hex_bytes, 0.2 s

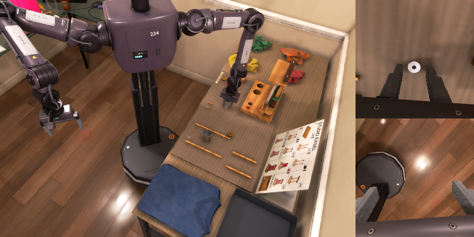R -436 841 573, 0 100 0, -95 0 -30, 110. L 361 1188 1022, 0 100 0, 89 0 -46, 34. Base. Camera 2000, 3 80 61, 100 -3 0

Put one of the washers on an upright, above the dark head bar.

8008008008008008000008007FB886800800800B07800800800
